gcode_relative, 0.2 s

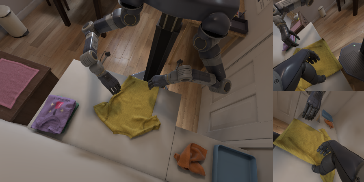R 405 -180 887, 0 4 -100, 22 97 4, 48, tips 15 15 124, 21 79 125, 4 78 125, -12 79 122, -28 81 110. L 277 74 884, -1 9 -100, -10 99 9, 55, tips 15 -12 125, 21 -82 125, 4 -82 126, -13 -83 122, -28 -85 110. Base. Camera 696 38 1615, -41 -9 -91, -37 92 7

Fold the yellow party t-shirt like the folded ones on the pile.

T1 G91 G1 X41.8 Y-14.4 Z-1.6 A-0.5 B0.1 C-5.4 S47.6
T1 M100 (little) 0.0 -0.2 0.0
T2 G91 G1 X2.7 Y2.6 Z1.7 A0.6 B0.3 C0.1 S55.7
